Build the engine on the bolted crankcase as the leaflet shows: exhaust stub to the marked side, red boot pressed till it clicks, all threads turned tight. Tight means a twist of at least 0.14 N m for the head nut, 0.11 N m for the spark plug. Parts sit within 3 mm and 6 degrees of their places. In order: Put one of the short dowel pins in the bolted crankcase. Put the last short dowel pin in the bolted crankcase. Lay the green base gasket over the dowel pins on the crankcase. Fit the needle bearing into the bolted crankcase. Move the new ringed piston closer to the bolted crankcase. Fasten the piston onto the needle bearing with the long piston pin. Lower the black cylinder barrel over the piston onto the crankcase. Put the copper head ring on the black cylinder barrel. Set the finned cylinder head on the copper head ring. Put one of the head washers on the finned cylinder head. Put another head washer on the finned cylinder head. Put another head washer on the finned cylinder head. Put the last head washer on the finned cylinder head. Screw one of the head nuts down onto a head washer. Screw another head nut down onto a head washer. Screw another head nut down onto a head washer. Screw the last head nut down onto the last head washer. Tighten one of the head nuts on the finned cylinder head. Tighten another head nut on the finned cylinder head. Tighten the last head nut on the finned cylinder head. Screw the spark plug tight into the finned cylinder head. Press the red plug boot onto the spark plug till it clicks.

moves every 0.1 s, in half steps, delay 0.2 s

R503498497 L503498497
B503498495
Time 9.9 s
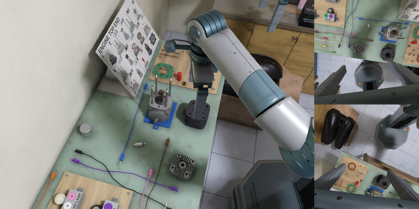C555 R600677472500600500501500400128e664632523 L529682384500600500498500600128e579637318

B511493481
B522485463
B531478448
B537474438
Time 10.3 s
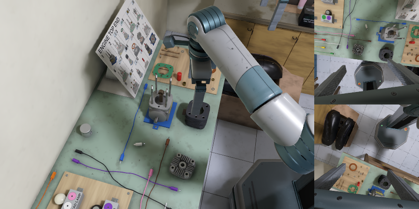C555 R602677478500600500496500400128e668632527 L526682393500600501504499600128e572637327

B539473434
B537474437
B531478447
B522485462
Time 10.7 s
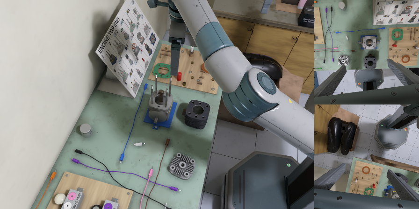C555 R606678505500600499478499402128e680633540 L515683436500600499522500598128e550637361

B511493480
hold
hold
hold
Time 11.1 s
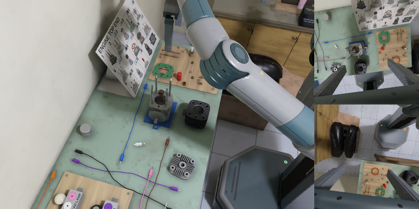C555 R610678514500600499471499404128e686632543 L515682452500600499529501596128e543636373

hold
hold
hold
hold
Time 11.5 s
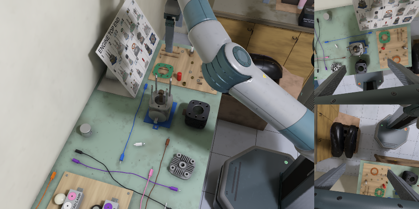C555 R610678514500600500471500404128e686633544 L515682452500600500529500596128e544637374

hold
hold
hold
hold
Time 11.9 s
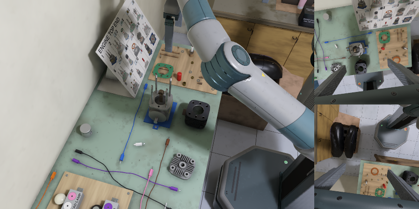C555 R610677514500600500471500404128e686632544 L515682451500600500529500596128e543637374

hold
hold
hold
R503498500
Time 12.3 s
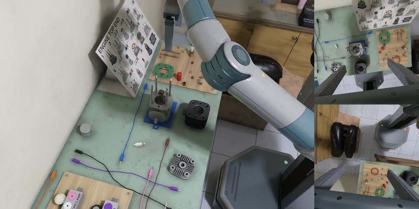C555 R610678514500600500471500404128e686632544 L515682452500600500529500596128e543637374

R506502506499504501500
R509506514497506503500
R511510520497508503500e517524511
R513512527496510504500e521528513
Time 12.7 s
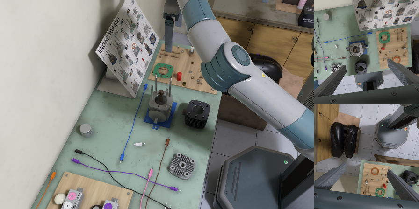C555 R610678515499600499470499405128e687634544 L515682451500600500529500596128e543637374

R514516531496512504500e526534514
R516522535494514506500e527546518
R519528541493516504500e528556522
R517534542490516504500e528564525
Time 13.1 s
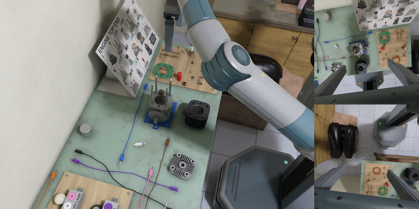C555 R612681520497600496464495407128e691640547 L515682451500600500529500596128e543637374

R516540544490516504500e524570527
R514548542490516504500e523578528
R512556540490516504500e517584528
R506562537489514503500e510590530
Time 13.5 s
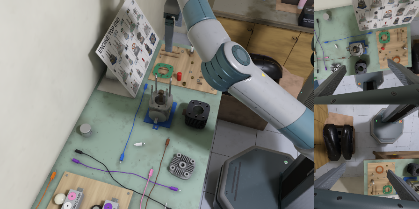C555 R615687528493599491456489411128e696652551 L515682451500600500529500596128e543637374

R499568533486512503500e503594528
R490572527486510503500
R482574518487508501500
R473576510489506500500
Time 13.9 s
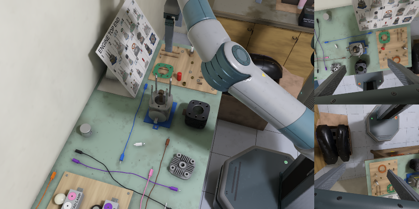C555 R615699534490598483449481416128e698668556 L515682451500600500529500596128e543637374

R465576502490504499500e458590526
R459576493490500499500e444590526
R450572485492498497500e429594523 Le501502507
R443570478494494497500e417590522
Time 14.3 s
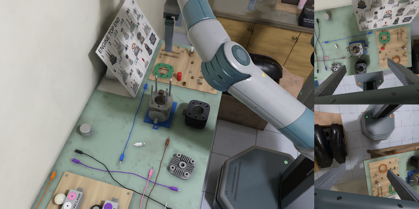C555 R609711535490597477447475419128e692683560 L515682451500600500529500596128e543637374

R433562471497492497500e405580519
R428556462500490497500e394570513
R425548457503488497500e395554509
R425540454506486497500e394542505
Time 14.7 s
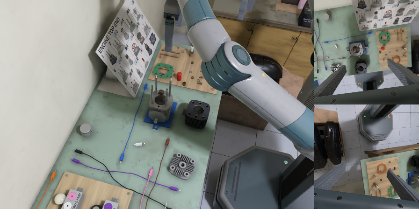C555 R599723532493596473450474418128e678697563 L515682451500600500529500596128e543637374

R425532451508486497500e393528501
R428524451510486499500e394518496
R430518451511486497500e392508492
R435512452513486499500e398500489
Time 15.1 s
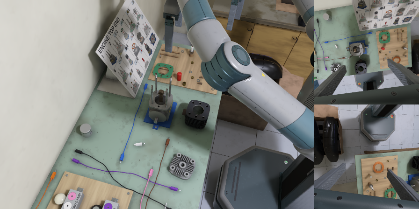C555 R586729524497597477456478413128e660702564 L515682451500600500529500596128e543636374

R438508455516486499500e402494488
R442502456517488500500e409488486
R447498459517488500500e416482485
R455494463516490501500e426478483
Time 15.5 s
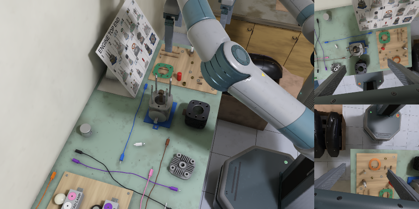C555 R575731517500599484463486408128e643701562 L515682451500600500529500596128e543636374

R462494468516490501500e435478483
R466494472516492501500e441478483
R470492476513492501500e452482486
R476492482510494501500e462482487
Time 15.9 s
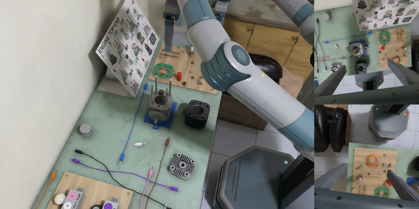C555 R568731512501600494468494405128e632698559 L515682451500600500529500596128e544636374

R482492485507496501500e469486489
R490496487507498501500e477490492
R494496492
hold
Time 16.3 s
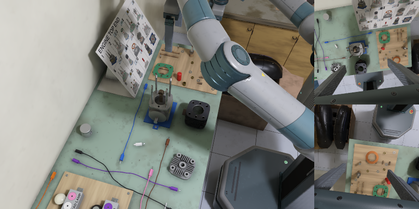C555 R565730509500600499471499404128e627695558 L515682451500600500529500596128e544636374

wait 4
R503496494
hold
hold
R501496496
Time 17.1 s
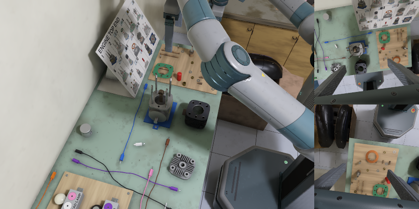C555 R564730509500600500471500404128e626694557 L515682451500600500529500596128e544636374

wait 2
R483508500500504500500e490496496 L503506480
R462522504500510500483e486486494 L503514458
R427544509500532500500e470472487 L502528424
R398560515500554500465e453466479 L501540394
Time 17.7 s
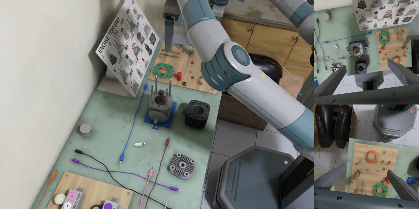C555 R563730509500600500470500405127e625693557 L515683450500600500529500596128e543636371

R374574519501578501500 L501552371
R363580525501592501460 L502558359
R357586525501600501460 L504560354
R357590525501602501472 L505560353e484534352
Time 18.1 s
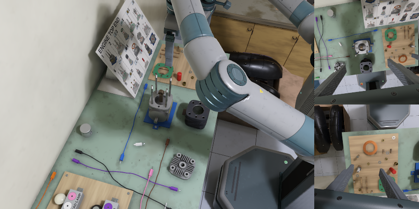C555 R546740512501600500442500418064e616691553 L515690434499600500529500596128e537639349

R359594523501602501500 L505560350e492536354
R363594522503600503500 L505560350e501540354
R376590520503588503500 L503560349e508546359
R395584517503572503500 L502562350e515552363
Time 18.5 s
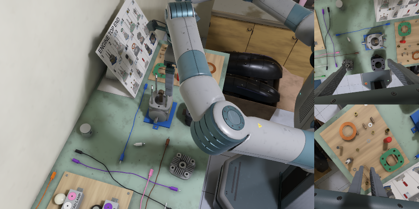C555 R523755516502600499407501463021e600697543 L515700410499600500529500596128e535644324

R427568512503546503500 L503560351e523554366
R456552507503526503500 L505560353e530556370
R479528504 L505560353e539556373
L505560353
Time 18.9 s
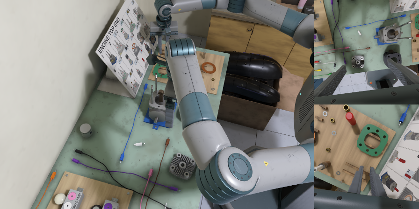C555 R506769519502600499400502500021e589702533 L515711385500600501529500596128e539653300

L504560354
R501500499 L504560357
L504554371
L504546388e553546421
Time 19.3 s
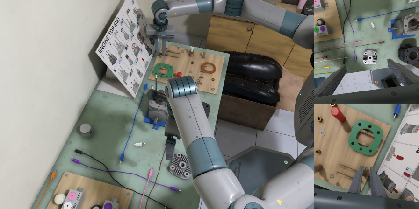C555 R504771519501600500400501503021e588703532 L515721361500600501529500596128e548663279

L502532418
L503522443
hold
L503504489
